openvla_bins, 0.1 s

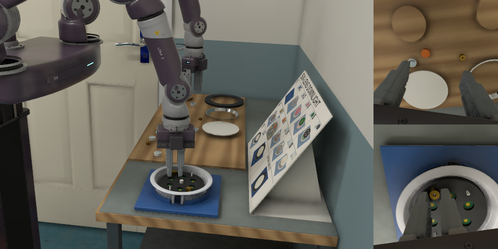R -31 120 1088, -3 93 36, 100 0 8, 17. L 20 -122 1468, -3 94 35, 45 -30 84, 72. Base. Camera 553, 4 -93 -36

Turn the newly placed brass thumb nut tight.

129 128 129 129 87 113 46 128 128 128 128 128 128 197 128 128 128
